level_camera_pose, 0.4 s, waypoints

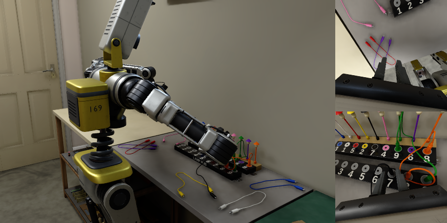R 232 582 1293, 40 68 62, 84 0 -54, 25. L -99 428 1531, 0 100 -1, -2 -1 -100, 25. Base. Camera 643, 0 27 96, 100 1 0
R558646573540568562584500446025 L475607633500600499498499400025 B500500500

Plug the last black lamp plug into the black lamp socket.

R553634563520586547592501460025
